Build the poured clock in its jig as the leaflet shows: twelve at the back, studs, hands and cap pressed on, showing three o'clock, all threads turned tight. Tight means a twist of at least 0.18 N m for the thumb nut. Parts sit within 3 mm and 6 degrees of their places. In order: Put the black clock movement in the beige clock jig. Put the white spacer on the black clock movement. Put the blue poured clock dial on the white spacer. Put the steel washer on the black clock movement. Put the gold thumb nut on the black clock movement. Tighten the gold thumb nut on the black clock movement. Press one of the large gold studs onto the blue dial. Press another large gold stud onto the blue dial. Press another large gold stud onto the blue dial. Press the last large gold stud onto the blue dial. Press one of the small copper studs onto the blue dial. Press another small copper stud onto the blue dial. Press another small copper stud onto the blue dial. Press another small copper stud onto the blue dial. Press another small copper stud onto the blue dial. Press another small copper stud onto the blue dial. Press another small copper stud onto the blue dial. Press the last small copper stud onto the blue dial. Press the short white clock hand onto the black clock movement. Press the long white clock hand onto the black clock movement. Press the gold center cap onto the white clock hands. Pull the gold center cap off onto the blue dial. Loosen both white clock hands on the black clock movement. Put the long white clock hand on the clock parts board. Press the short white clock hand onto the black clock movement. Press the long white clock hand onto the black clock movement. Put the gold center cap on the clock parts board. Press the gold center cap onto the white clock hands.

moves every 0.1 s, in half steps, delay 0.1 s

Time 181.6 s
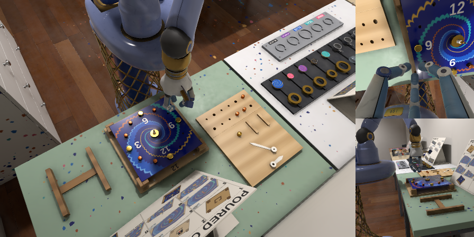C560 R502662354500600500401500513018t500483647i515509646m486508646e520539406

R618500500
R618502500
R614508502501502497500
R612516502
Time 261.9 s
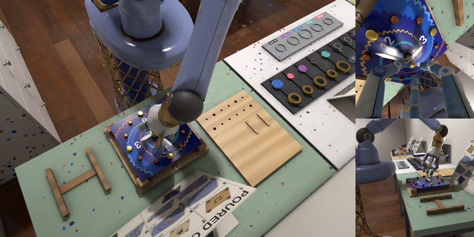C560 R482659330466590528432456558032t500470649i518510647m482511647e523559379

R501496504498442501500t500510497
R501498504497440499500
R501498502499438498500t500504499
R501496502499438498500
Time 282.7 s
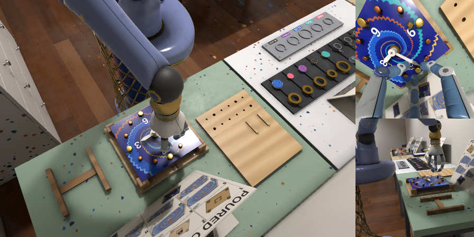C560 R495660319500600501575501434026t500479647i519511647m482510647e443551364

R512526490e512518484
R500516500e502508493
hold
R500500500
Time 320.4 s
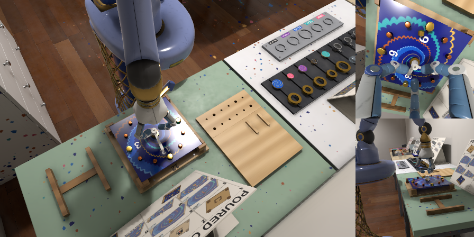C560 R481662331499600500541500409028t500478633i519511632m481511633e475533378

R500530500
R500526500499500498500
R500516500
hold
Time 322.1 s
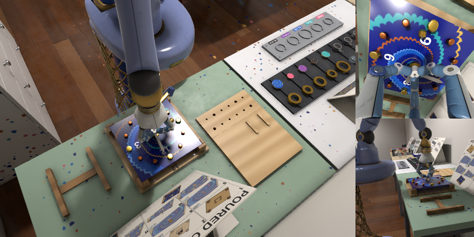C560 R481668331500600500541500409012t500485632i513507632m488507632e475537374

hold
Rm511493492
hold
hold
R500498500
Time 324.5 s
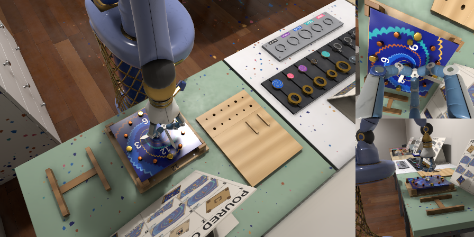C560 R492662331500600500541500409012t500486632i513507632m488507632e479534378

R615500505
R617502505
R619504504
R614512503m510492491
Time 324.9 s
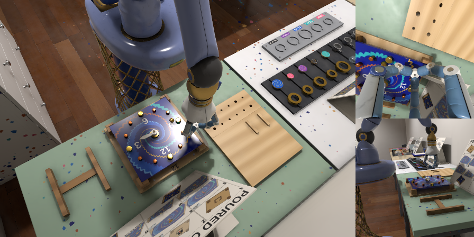C560 R517662332500600500541500409012t500486632i513507632m488507632e491536379

R611522505
R594540504
R575552504
R544550501
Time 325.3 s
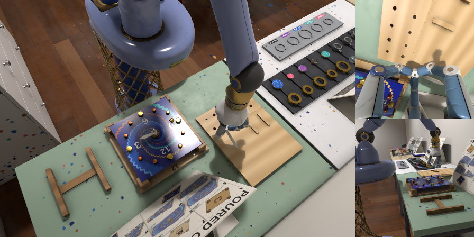C560 R539669333499600500541501409012t500486632i512507631m488506632e505544377

R519540500
R504524501
hold
hold
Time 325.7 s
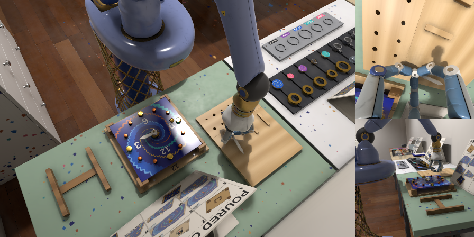C560 R544676333500600500541500409012t500486632i512507631m488506632e511551374

hold
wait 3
R501506497
R503514497
R502518499t500508494m511493492
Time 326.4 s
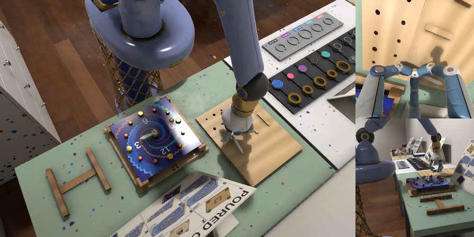C560 R544676333500600500541500409012t500486632i512507631m488506632e511551374

R500516500
R500514500
R500512500
R500508500
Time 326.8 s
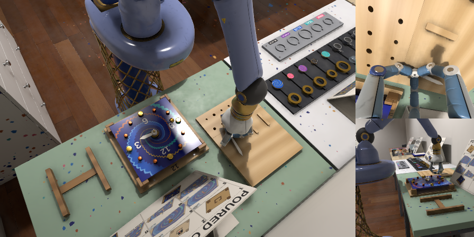C560 R544680332500600500541500409012t500486632i512507631m488506632e512554372

R500504500
hold
hold
hold
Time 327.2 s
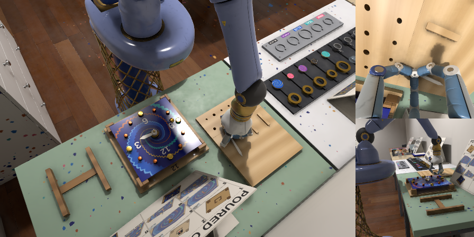C560 R544681332500600500541500409012t500486632i512507631m488506632e512555372

R498502501
hold
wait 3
Rt500504497i495497496m506497496
R500498500t500499500i499500500m501500500
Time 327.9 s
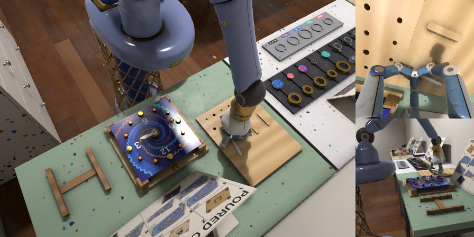C560 R544681332500600500541500409012t500486632i512507631m488506632e512555372

Ri501500500m499500500
Rt500498500i501501500m498501500
Rt500498500i502501500
Rt500497500i502501500m498502500
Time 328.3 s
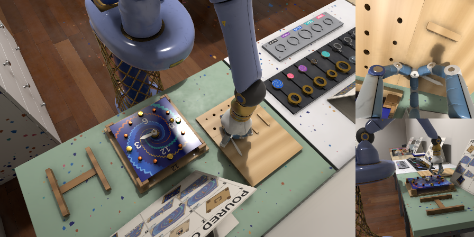C560 R544681332500600500541500409016t500483633i514508632m486507632e512555372

Rt500495500i505503500m495504500
Ri504502501
Ri503502501
hold
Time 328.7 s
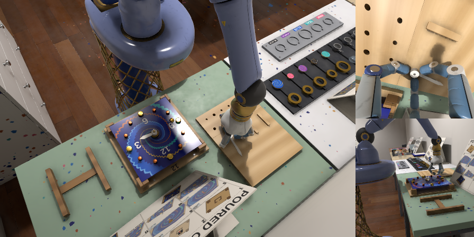C560 R544681332500600500541500409026t500479633i518510632m482510632e512555372

hold
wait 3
R498480501500496500500
R494458500500492500500
R475436500500486500500
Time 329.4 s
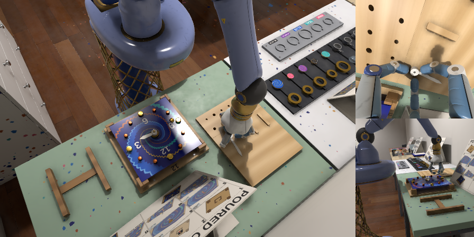C560 R544678332500600500543500410027t500478633i518511633m481511632e512553372

R449424499500478500500
R417434497501474502500
R394452496501472502500
R381472496503470501500
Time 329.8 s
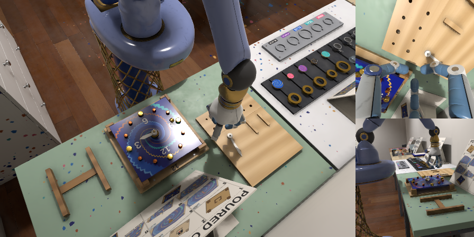C560 R530664332500600499557499418027t500478633i518511633m481511632e501542377

R379486495503472501500
R377496495501472502500
R377500497500472500500
R386502497500472500500
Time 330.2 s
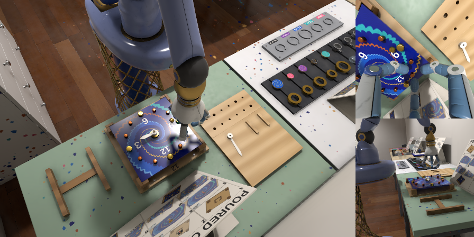C560 R507661331500600500572500431027t500478633i518511633m481511632e485535378

R394502496501476502500
R420504498501482502500
R448506500501488502500
R474504498
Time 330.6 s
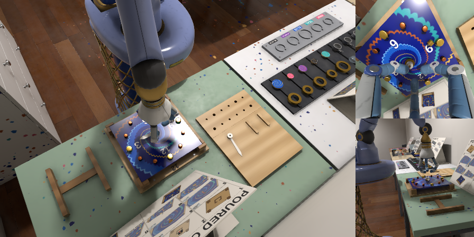C560 R483662331501600500584499445027t500478633i518511633m481511632e472534377

R493502498501498502500
R500500500
hold
hold
R500516500500504500500
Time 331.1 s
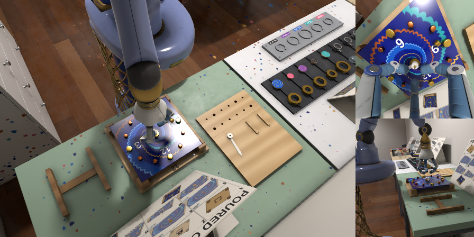C560 R481663331500600500585500447027t500478633i518511633m481511632e470534377

R500534500500508500500
R500538500500508500500
R502532499
R500518500
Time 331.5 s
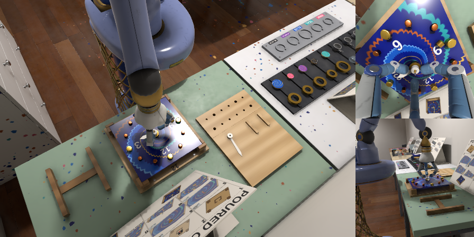C560 R481669331500600501583501444027t500478633i518511633m481511632e471537373

R500506500
hold
Rt500503500i498499500m502499500
R500500500t500506500i496497500m504498500
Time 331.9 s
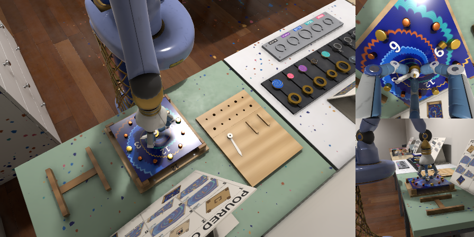C560 R482671331500600500582500443027t500478633i518511633m481511632e472538371

hold
Rt500504500i496497500m504498500
Rt500504500i496498500m504498500
Ri496498500m504498500
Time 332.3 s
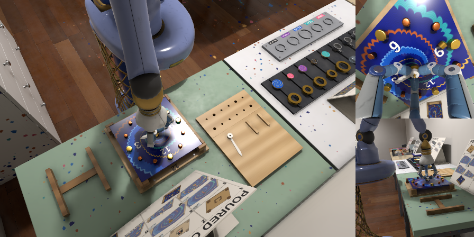C560 R482671331500600500582500443018t500484633i515508633m484509632e472538371

Rt500499500i499500500m504498500
Rt500502498i495498497m504498498
Rt500508494i488493490m511493491
Rt500514490i482490484m516490485
Rt500510493i486492489m513492489
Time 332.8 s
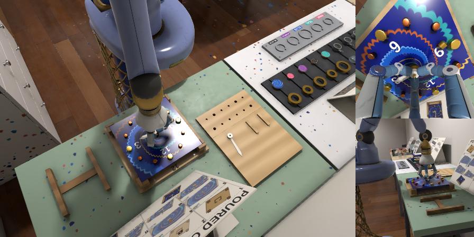C560 R482671331500600500582500443012t500486632i512507632m487507632e472538371

Ri487492490
Rt500510494
hold
hold
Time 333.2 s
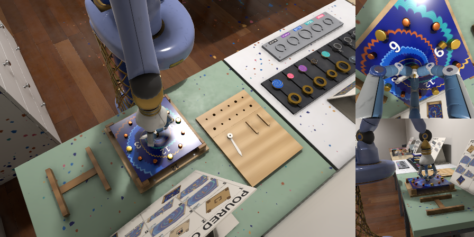C560 R482671331500600500582500443012t500486632i512507632m487507632e472538371

R500498500
R500496500
R500492500
R498490501
R498486501
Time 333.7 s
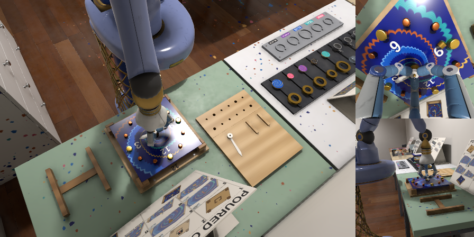C560 R482670331500600500582500443012t500486632i512507632m487507632e472538372

R500480500
R502476499
R500476500
R500482500
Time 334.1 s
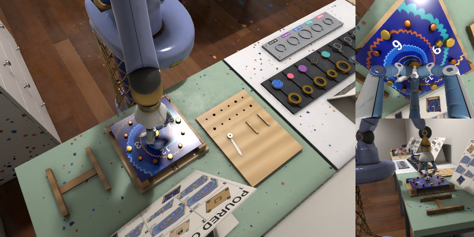C560 R481666331500600500582500443012t500486632i512507632m488507632e471536375

R500490500
R500496500
hold
hold
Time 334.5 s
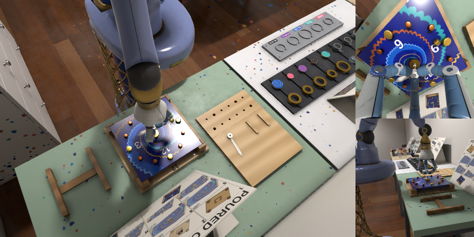C560 R481663331500600500582500443012t500486632i512507632m488507632e471534376

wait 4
R500502500500484500500
R500506500500470500500
R500514500500478500500t500510493i487491490m514491488
R500518500t500512492i485490488m516490486
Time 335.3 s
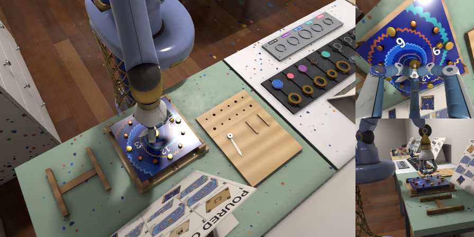C560 R481665331500600500589500455012t500486632i512507632m488507632e470535376

R500520500t500510494i488491491m513492489
R500520500
R500518500
R500514500m513491489
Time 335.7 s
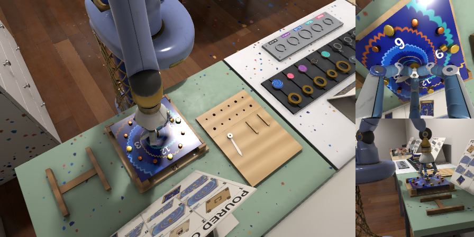C560 R481669331500600500590500456012t500486632i512506632m488507632e470537373

hold
hold
hold
hold
R500510500
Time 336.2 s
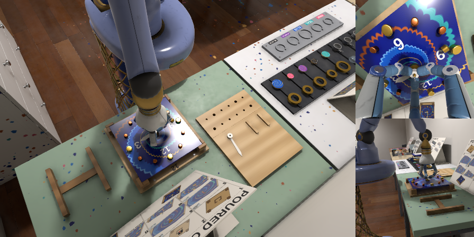C560 R481670331500600500590500456012t500486632i512506632m488507632e471538371

R500520500
R500518500
R499518503t500511493i485492490m514491490
Rt500512492i483492488m515489488
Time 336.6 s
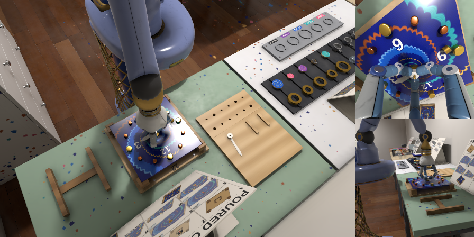C560 R481672331500600500590500456012t500486631i513504631m488507630e471539370

R500512500t500509495i486494492m512491491
R500504500t500503500i495498499m504497498
R500496500t500499501i501500501m500500501
R500496500t500498501i501501501m499500501
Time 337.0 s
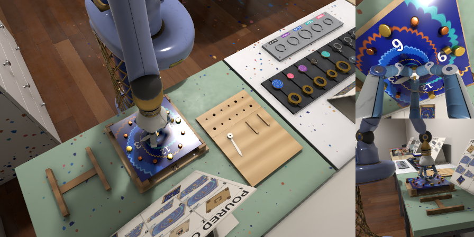C560 R481672331500600500590500456012t500486631i513504631m488508630e471539370

R500498500t500497500i502501500m499500500
Rt500497500i502501499m498501499
Rt500495500i505503499m496502499
Rt500495501i504505501m494503501
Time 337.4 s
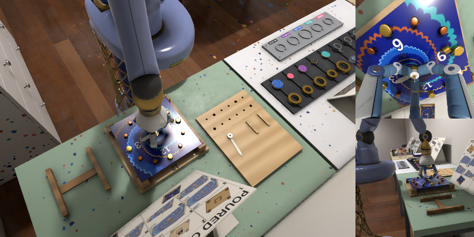C560 R481672331500600500590500456017t500483631i515506631m486509631e471539371

Rm496502502
R500496500
R500480500
R503458501500502500500i500501500
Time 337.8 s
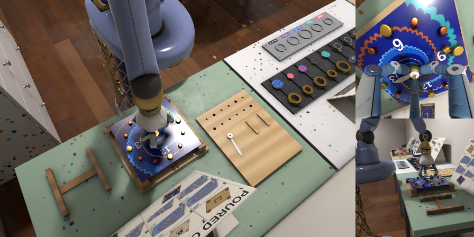C560 R481671331500600500590500456027t500478632i519510632m481511632e471539371

R517432501500510500500
R540418500500518500500
R574430502500522500500
R604452503502526499500
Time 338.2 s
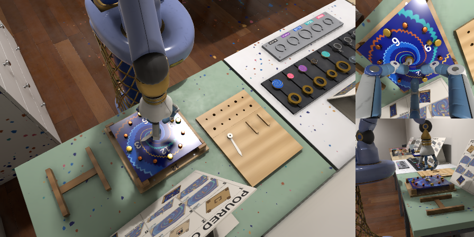C560 R485658331500600500586500450027t500478632i519511632m481511632e472532380

R623472503502528499500
R625488504500528500500
R625500504499526498500
R623512503501526497500
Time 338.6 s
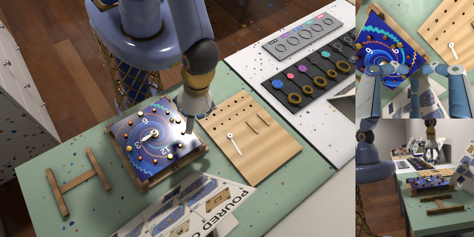C560 R510651331499600500574501433027t500478632i519511632m481511632e483531383

R618532502499526498500
R610552503499528498500
R585572502499526498500
R555584501499522498500
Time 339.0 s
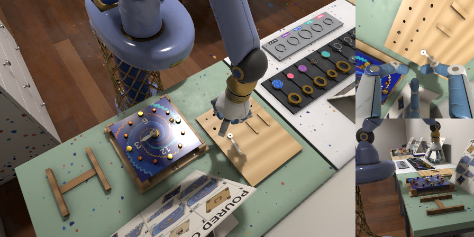C560 R539660332499600500557501418027t500478632i519511632m481511632e499540378

R527574500499518498500
R511554501499512498500
R500528500497506499500
hold
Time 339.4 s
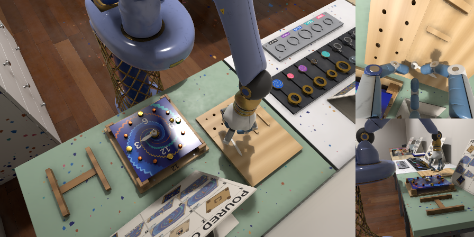C560 R544673332499600501547501412027t500478632i519511632m481511632e509550373

hold
hold
hold
R501514502
R499528503
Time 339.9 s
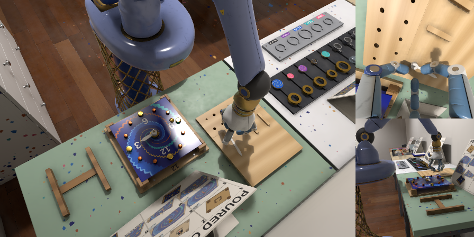C560 R544674332500600500547500411027t500478632i519511632m481511632e509550373

R498534501
R500528500
R501516502
hold
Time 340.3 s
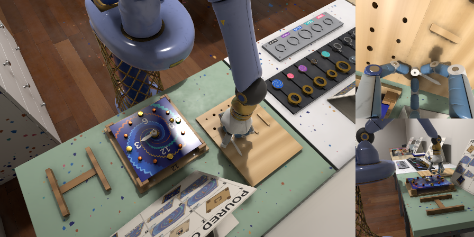C560 R544680332500600500547500411027t500478632i519511632m481511632e511554371

hold
Rt500503500i498499500m502499500
Rt500505500i496498500m504498500
hold
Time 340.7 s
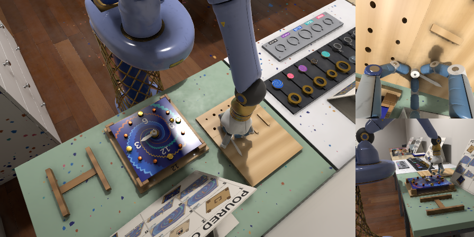C560 R544681333500600500547500411027t500479632i518511632m481511632e511554371

Rt500504500i496498500m504497500
Rt500503500i496497500m504497500
Rt500503500i496497500m504497500
Rt500504500i496497500m504498500
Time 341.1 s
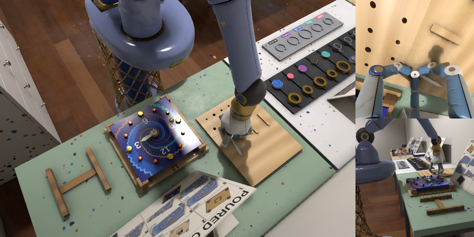C560 R544681333500600500547500412017t500484632i515509632m485508632e511554371

Rt500502498i496498497m504498497
Rt500507494i488494490m512494490
Rt500512490i482490483m518490483
Rt500514490i481489483m519490483
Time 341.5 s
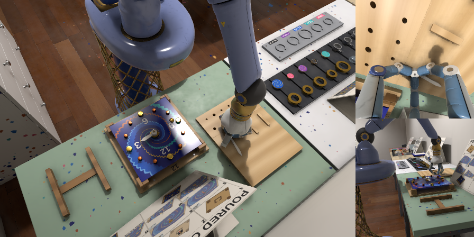C560 R544681333500600500547500412012t500486632i512507632m488507632e511554371

Rt500513491m519490484
hold
hold
R497480499
R494458500500498500500
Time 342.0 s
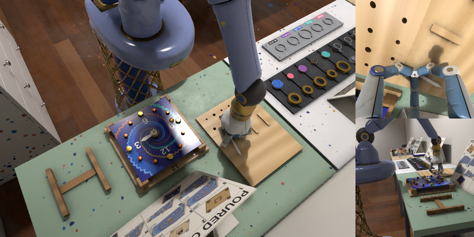C560 R544681333500600500547500412012t500486631i512507632m487507632e511554371

R475436500
R451424497500496500500
R419432496502494499500
R394450496502494499500
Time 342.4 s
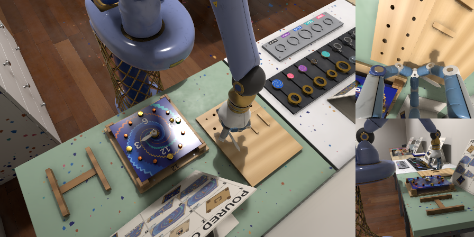C560 R540671333500600499548499412012t500486631i512507632m487507632e504545375

R381470496501496502500
R377486495501496502500
R377496495501494502500
R377500495501494502500
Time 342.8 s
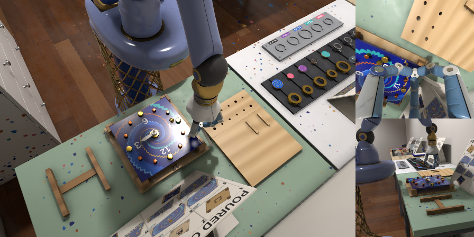C560 R514661332501600499552499414012t500486631i512507632m487507632e489536378

R382504498501496502500
R394508498501496502500
R421510496
R447510498500498500500
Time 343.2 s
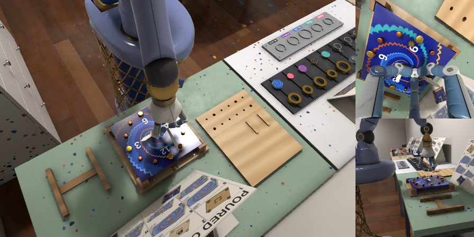C560 R489662331500600500555500416012t500486631i512507632m487507632e476534378

R475508500
hold
R500500500501500502500
hold
